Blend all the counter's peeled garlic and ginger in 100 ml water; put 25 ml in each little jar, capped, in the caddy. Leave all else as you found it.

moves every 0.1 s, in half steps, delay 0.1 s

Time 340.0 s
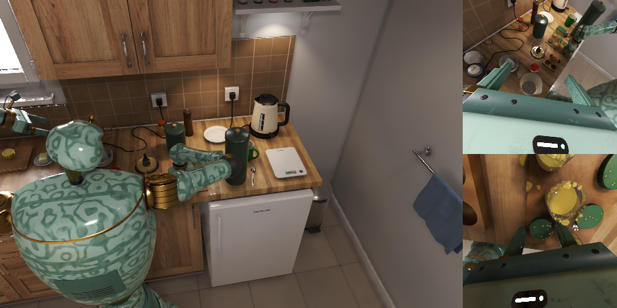C542 R448800525500600500583500556058e503724483 L323705512563563546562496421110e255700431

R500500500500500500460
R500500497500500500460
R500500497500500500490
R500500500500500500490
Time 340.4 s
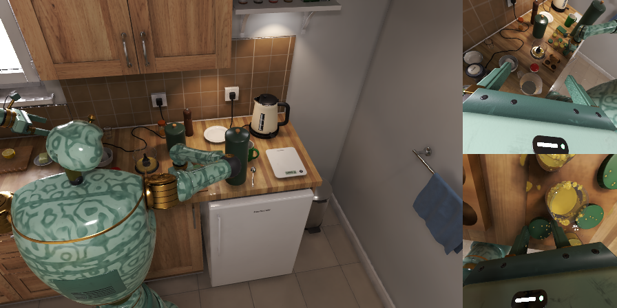C542 R448800525500600500583500556043e503724483 L323705512563563546562496421110e255700431

R500498500500500500490
hold
hold
R500494500
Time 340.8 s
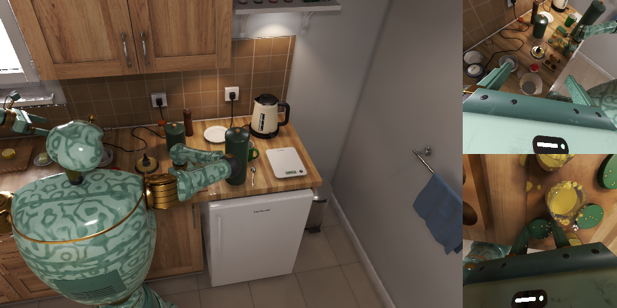C542 R448800525500600500583500556043e503724483 L323705512563563546562496421110e255700431

R501454499496494496500e500476508
R503406500490486490500e500452517
R504388518485480484500
R505402543481476480500
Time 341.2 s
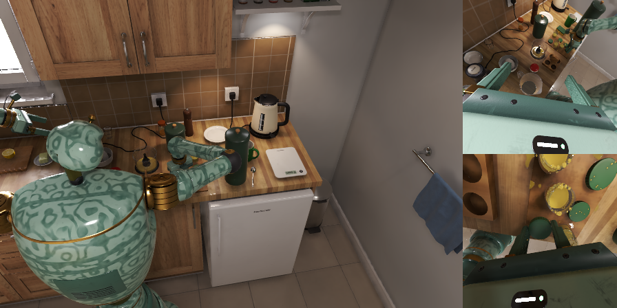C542 R448785526506600495578499563043e502717486 L323705512563563546562496421110e255700431

R503454572478472480500
R501506585479472481500
R502524559486482488500
R501512524
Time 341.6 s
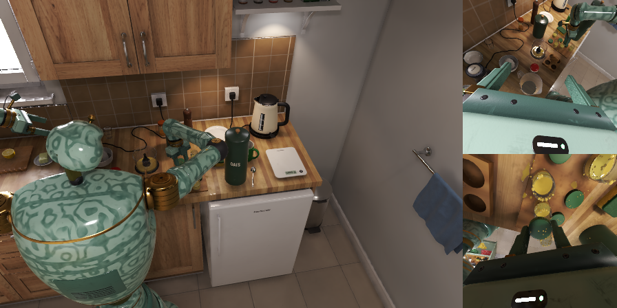C542 R449781540519597482566501575043e487716498 L323705512563563546562496421110e255700431

hold
hold
hold
hold
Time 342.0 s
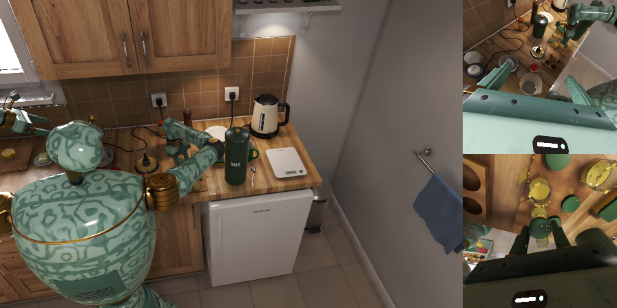C542 R449781541519597483566500576043e487717498 L323704512563563546562496421110e255700431

hold
R501500499
hold
hold
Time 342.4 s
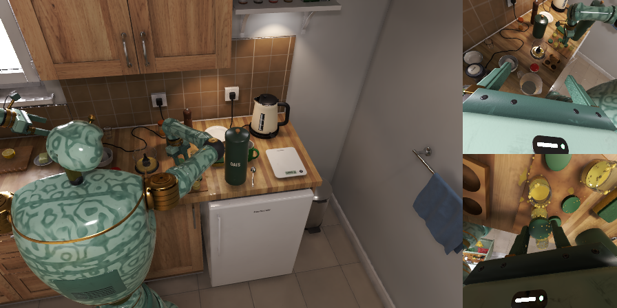C542 R449782541519597483566500575043e487717498 L323704512563563546562496421110e255700431

R500506500 L500500500500500500460
R501512499500498500500
R501516499
R501514499
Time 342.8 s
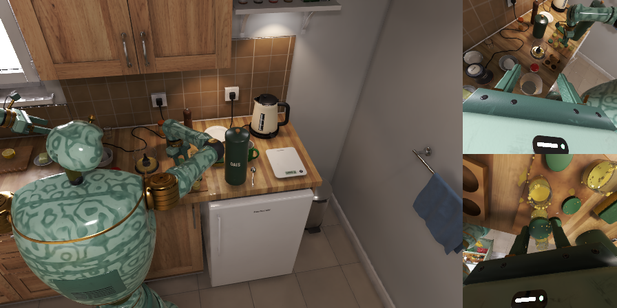C542 R449784541520597483565500576043e487718498 L323705512563563546562496421070e255700431

R503508494
R506504492501500501500
R506504494510500510500
R504504499518500522500
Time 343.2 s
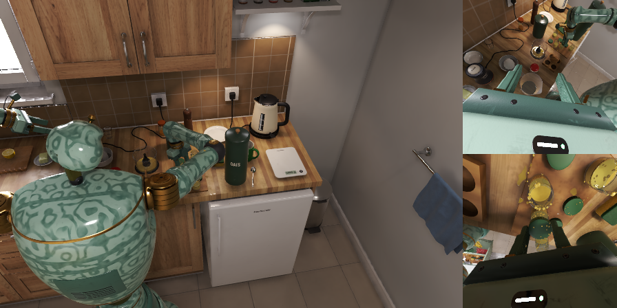C542 R450785540517597486565500576043e489719496 L323705512563563546562496421070e255700431

R501504499524500527500
R501506499522500526500
R500508500514500517500
R500512500504508507500
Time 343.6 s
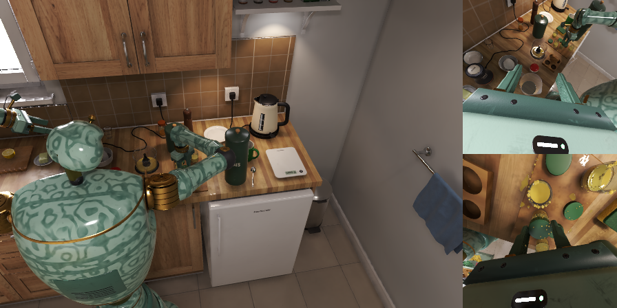C542 R450786540500600500565500576043e499721488 L324704512563563546562496421070e255700431

R497514500501546501500
R499514499500586500500
R499514499499608501500
R499514499499612501500
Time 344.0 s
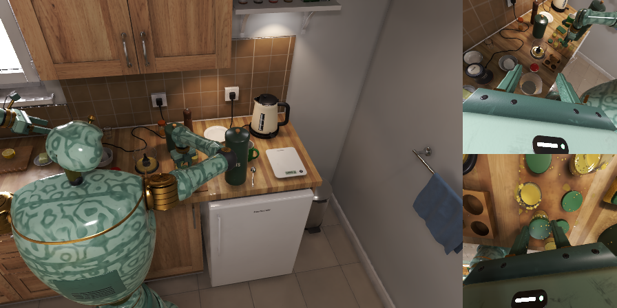C542 R450787540500600500594500535043e499720488 L323705512563563546562496421070e255700431

R497514497499612501500e500490503
R497514497499614501500
R496514496499614501500
R496514496499612501500
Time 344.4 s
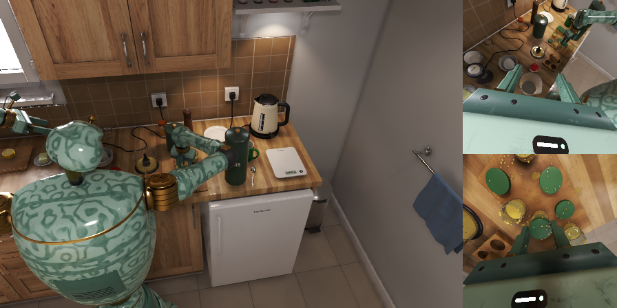C542 R450787540501600501590500457043e499718489 L323705512563563546562496421070e255700431

R494514497497614503500
R494514497499614504500
R493514498499614504500
R493514498499614504500
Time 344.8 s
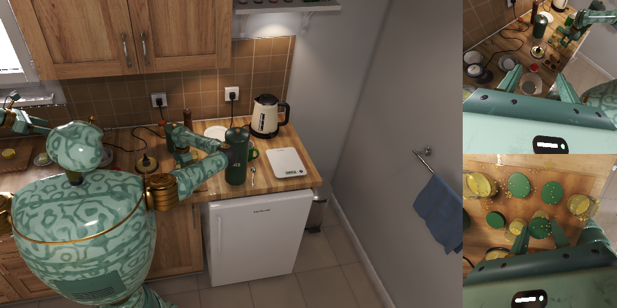C542 R450787540501600501532501405043e499716489 L324704512563563546562496421070e255700431

R493514498497614503500
R494514500497614503500e494490506
R494514500499614504500
R496514501500614503500
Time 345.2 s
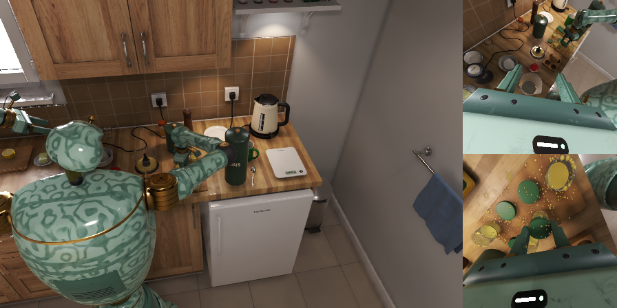C542 R450787540500600500454500411043e498714490 L323704512563563546562496421070e255700431

R497514503499614501500
R497514503499612501500
R497514503500616503500
R500514503500614503500
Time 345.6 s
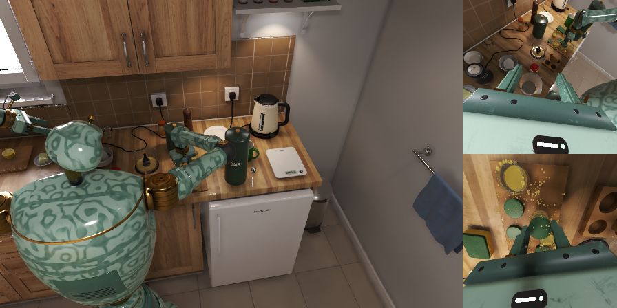C542 R449787540501600500404501472043e498713491 L323704511563563546562496421070e255700431

R501514504500614503500
R501514504499614501500e496492504
R503514503499614501500e496490504
R504514501499614501500e497490503
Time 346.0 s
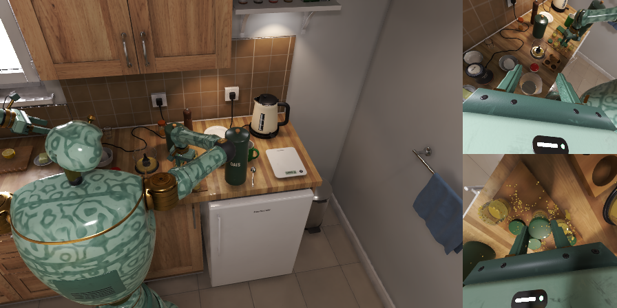C542 R449787540500600500413500550043e497711491 L323704512563563546562496421070e255700431

R504514501500614500500
R506506500500604500500
R506468500
R503426500500502500500
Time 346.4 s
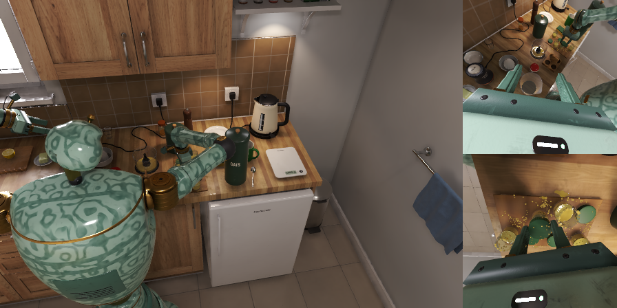C542 R450785540500600500462500592043e498708491 L323705512563563546562496421070e255700431

R492412497500446500500
R483430494500410497500 L507498499501502499500
R475448494500394497500 L551498512503510492500
R469456494499390499500 L601496530505518485500
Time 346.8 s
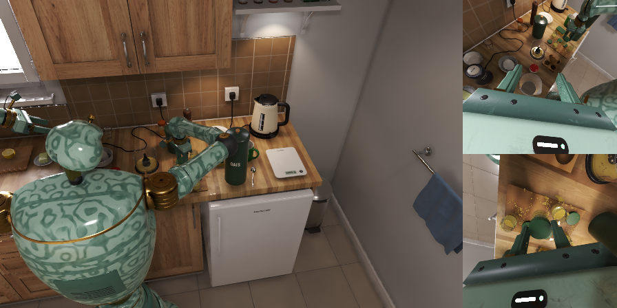C542 R446770539500600501420499560043e499703491 L327704513565561545559495420070e256700434

R468458492499390499500 L631496538507524479500
R466458491499390499500 L634494535507524476500
R465458489501392499500 L630494533507524476500
R463458491501390499500 L628498532510524476500
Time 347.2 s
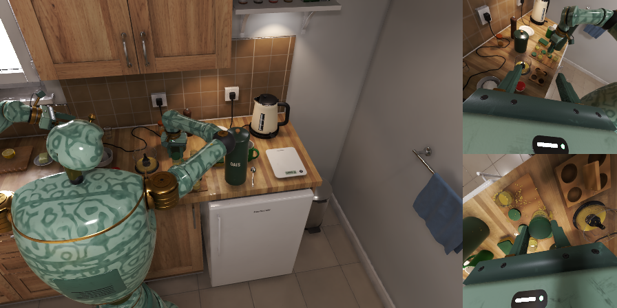C542 R440762538500600500401500485043e496702493 L354703521581548535544491410070e266705453

R465458489500392500500 L624516533510522476500
R466458491499392499500 L617536532510520476500
R466458491500392500500 L600564529510520476500
R463458491501390499500 L583586523512520475500
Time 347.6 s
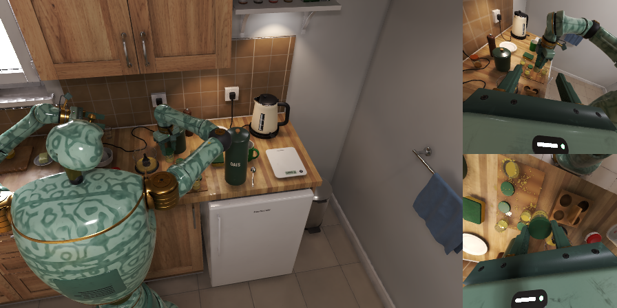C542 R432753536500600500440500420043e492702496 L378710527592532524527492404070e280717466

R462458489501390499500 L569604517510520473500
R463458491501390499500 L561612514510520473500
R465458489500392500500 L556612515510520476500
R466458491500392500500 L558608514510518476500
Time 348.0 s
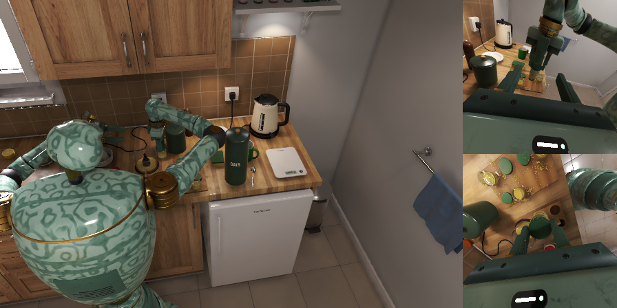C542 R425745534500600500515500401043e487701499 L391733531599513510511495401070e295739468

R465458489501390499500 L573588510510514479500
R466462491501398499500 L583564506509512483500
R480474494500436500500 L558532502504506490500
R494490497500474500500 L524512499
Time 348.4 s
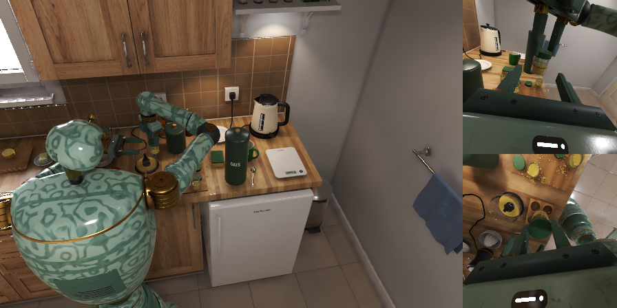C542 R419737533500600500573500432043e481700502 L406747532600500502502500400070e314748470

hold
hold
hold
hold
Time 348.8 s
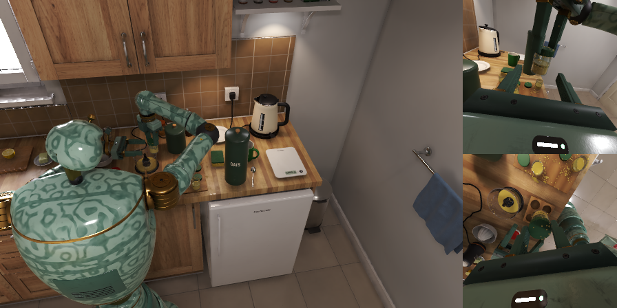C542 R419737533500600500575500433043e481701502 L406747532600500502502500400070e314748470

L500500500
R499498499
hold
hold
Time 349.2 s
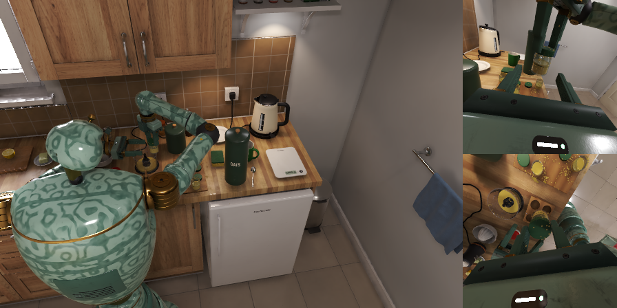C542 R418737533500600500574500433043e481701502 L406747532600500502502500400070e314748470

hold
L530500499
L558500497
L571500496
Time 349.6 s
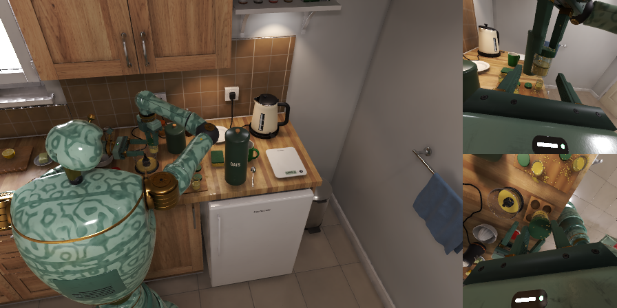C542 R418737533500600500574500433043e481701502 L411747532600500502502500400070e318748471

L564502497
L551502498
L537500498
L521500499
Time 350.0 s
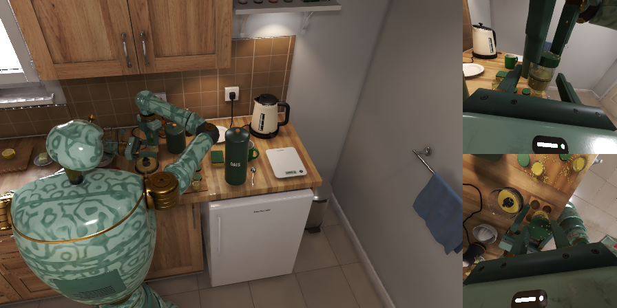C542 R418737533500600500574500433043e481701502 L423747532600500502502500400070e326747472

hold
hold
hold
hold
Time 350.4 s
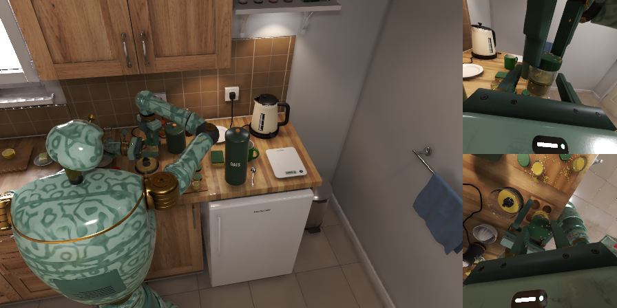C542 R418737533500600500574500433043e481701502 L424747532600500502502500400070e327747472

L499500499500500500460
L500500497500500500460
L501498499500500500460
L501498499500500500460
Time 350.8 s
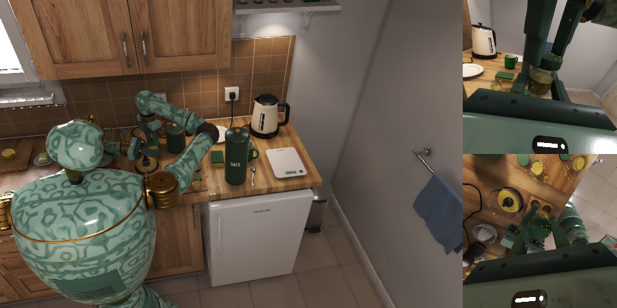C542 R419737533500600500574500433043e481701502 L424748532600500502502500400041e327747472

hold
hold
R499498499500506500500
R499500499500540500500
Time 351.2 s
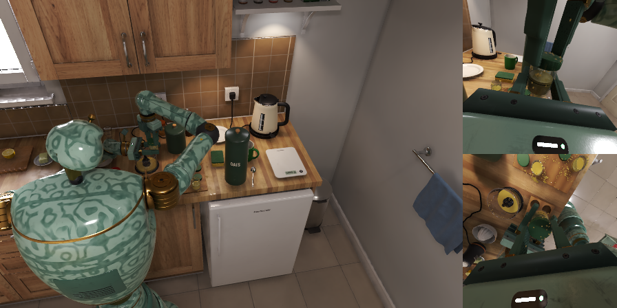C542 R419737533500600500573500432043e481700502 L424747532600500502502500400041e327747472

R499500499500578500500
R497500500501598501500
R497498500501600501500
R497498500501600501500e504478496
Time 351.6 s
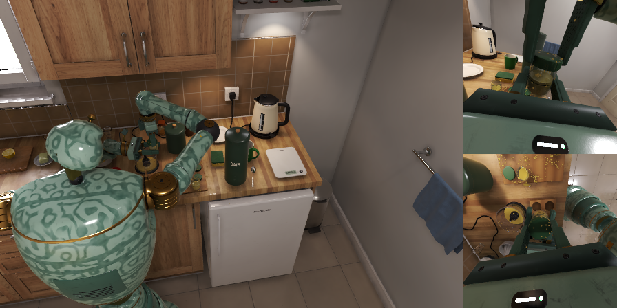C542 R418737533500600500520500402043e482694501 L423748532600500502502500400041e327747472

R499500501500602503500
R499500501500600503500
R499498501501602501500
R499498501501600501500
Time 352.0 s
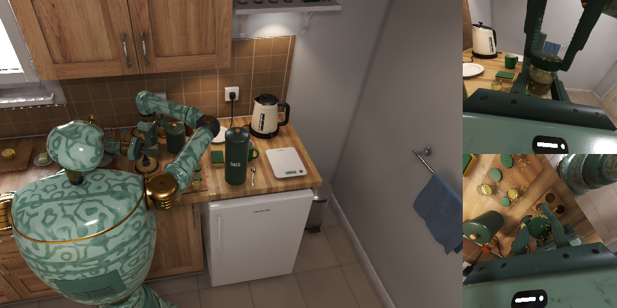C542 R418738533500600499449500414043e482689500 L423748532600500503503499400041e326748473

R499498501501602501500
R499500504501602501500 L501498496
R499500504501602501500
R500498503501602501500
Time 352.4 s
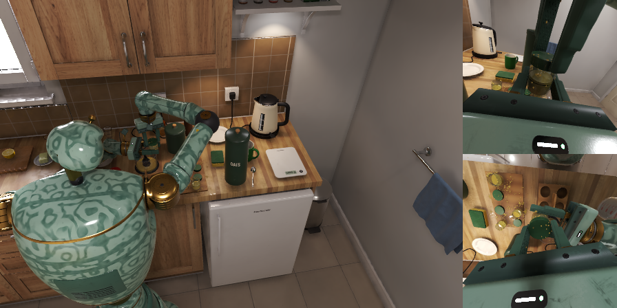C542 R418738533500600499405500469043e481683499 L423748533600500503503499400041e327747473

R500498503501604501500 L503496494503502500500
R501498504503602500500
R501500504503600500500
R503500503503600500500
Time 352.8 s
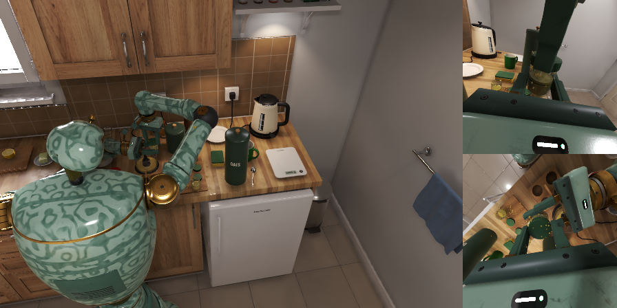C542 R418738533500600499409501541043e480676497 L424748533600500502502499400041e327747473

R503500503503596500500
R503500503503564500500
R501500504503528500500
L501498499
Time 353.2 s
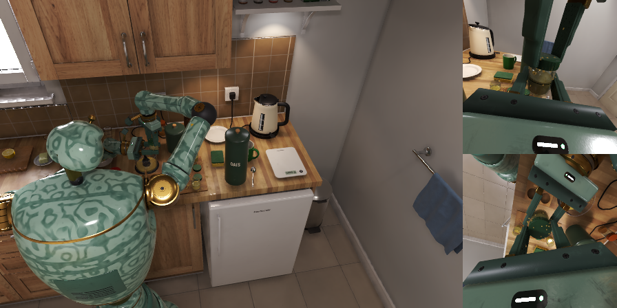C542 R419738533500600498434501575043e479672496 L423748532600500500500500400041e327747473

hold
hold
hold
hold
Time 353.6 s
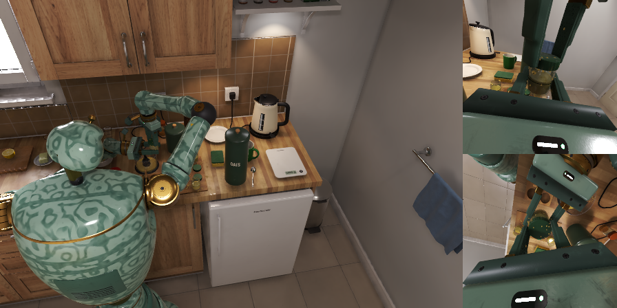C542 R419738533500600498435501576043e479672496 L423748532600501500500500400041e327747473

hold
hold
L503498497500496500529
hold
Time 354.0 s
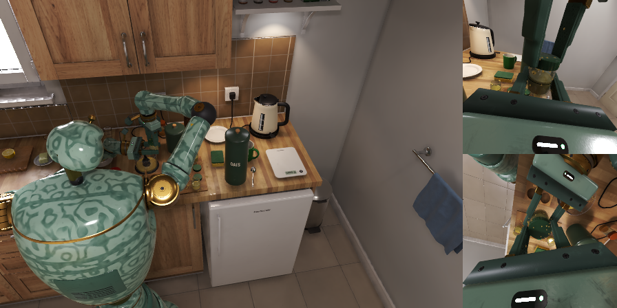C542 R419738533501600498435502576043e479672496 L423748532600501500500500400045e327747473

R499498501
hold
R500498497500500500500
hold
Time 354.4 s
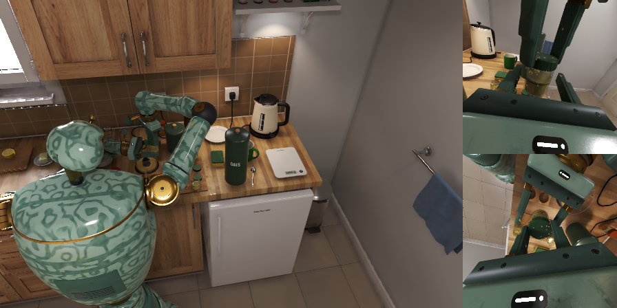C542 R419738533500600500436500577043e479672495 L424748532600501502502500400070e327747473

L494498500
L455494499
R497498500500494500500 L411488497
R484498498501462499500 L393464492
